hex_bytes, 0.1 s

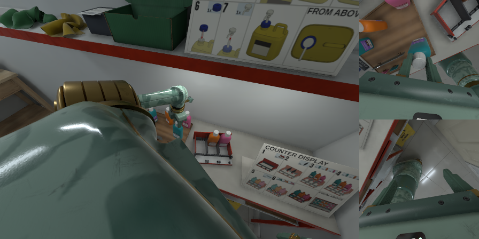R 399 603 -113, 0 100 0, 55 0 -84, 110. L -10 547 407, -1 100 1, 45 1 -89, 31. Base. Head 57 51. Camera 791, 0 78 62, 100 0 0

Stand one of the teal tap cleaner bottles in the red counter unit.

8008008008008008000008DB8CA7F47ED7F26CDCD9800800800800800
